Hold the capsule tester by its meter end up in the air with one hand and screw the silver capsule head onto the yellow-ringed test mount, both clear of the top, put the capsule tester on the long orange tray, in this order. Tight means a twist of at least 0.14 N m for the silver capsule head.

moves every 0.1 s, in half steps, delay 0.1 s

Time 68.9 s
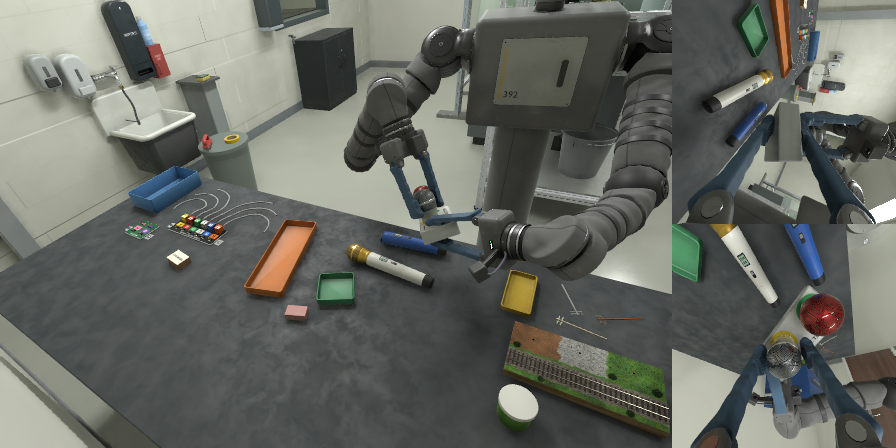C537 R538618409528585456580505560043e504622494 L538622397440537571481407531030e641612403

R500500500537610443500e467470518
R502500501539616439493e465466522
R500500500539618439504e468466521
R502500501539618439500e469466519
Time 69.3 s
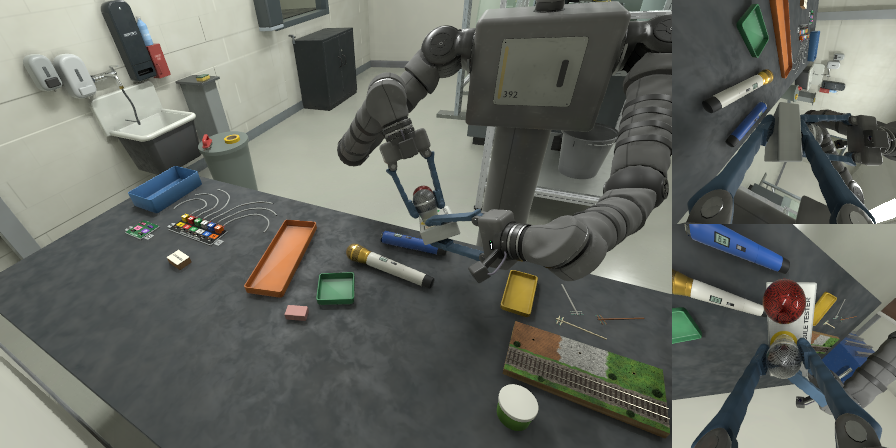C537 R538618409528585456595470504042e499618497 L538623397440537571480407531030e641612403

R500500500539618439500e471466518
R502498501539618439500e472466517
R502500501539618439500e475466516
R502500501540618437500e476468514
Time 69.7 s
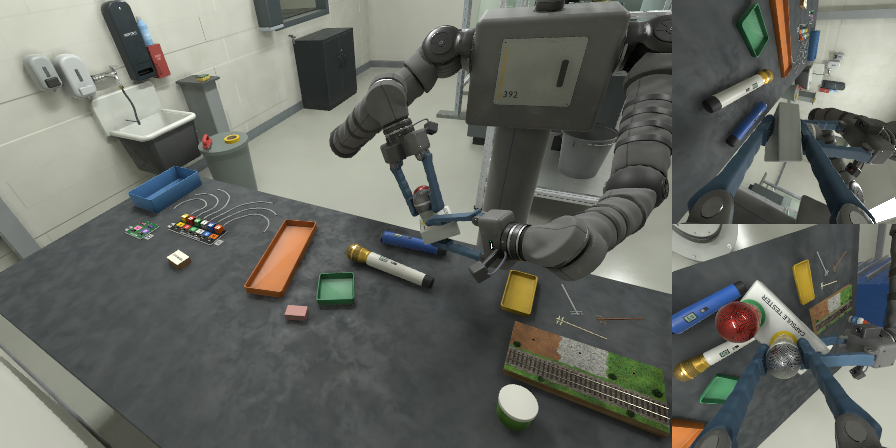C537 R538618409528585456558448437042e494612500 L538622397440536571481407531030e641612403

R500500500538618436500e478468515
R500500500538618436500e479470513
R500498500539618439500e480468512
R500498500539618439500e482470508
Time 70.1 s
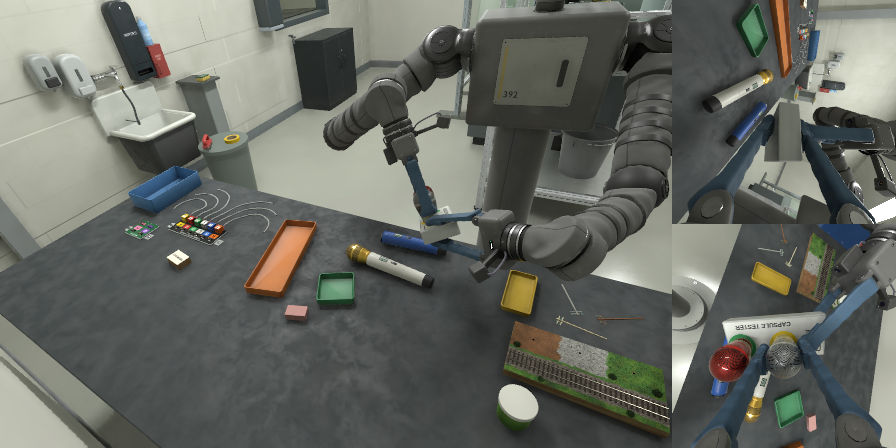C537 R538619409528585456482459410042e490606503 L538622396440537571481407531030e641612403

R500500500540618437500e483470509
R500500500540618437500e485472510
R500500500540618437500e486472508
R500498500538616441500e487474507
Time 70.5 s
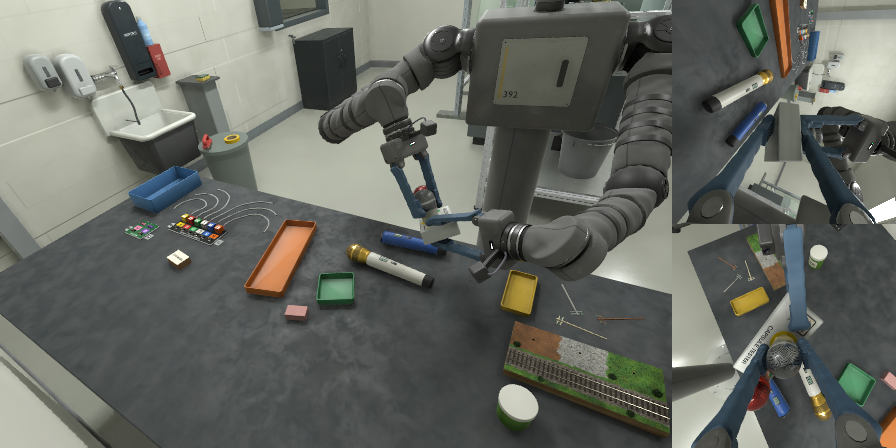C537 R538619409528585456418497442042e487601504 L538622396440536571481407531030e641612403

R500500500531600449500
R500498500526580457500
R500500500521566466500
R500498500520560468500
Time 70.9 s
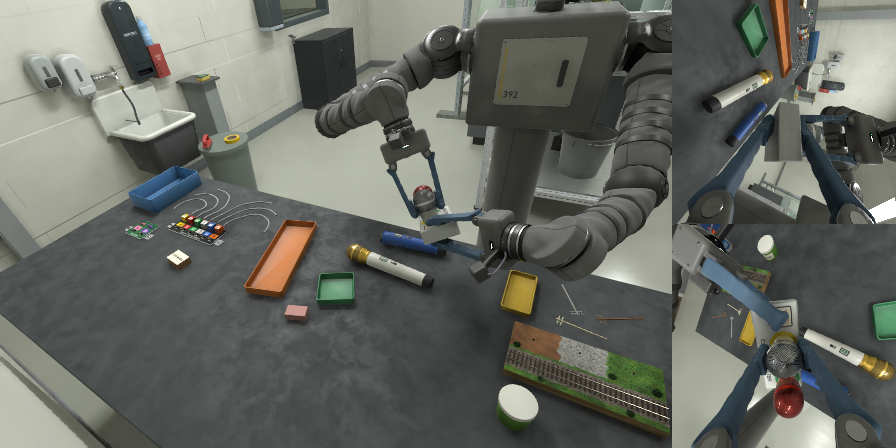C537 R538619409528585456405532502042e485597505 L538622396440536571481407531030e640612403

R501500498519560470500
R500500500518560469500
R500500500518560469500e498494503
R500498500518558469500
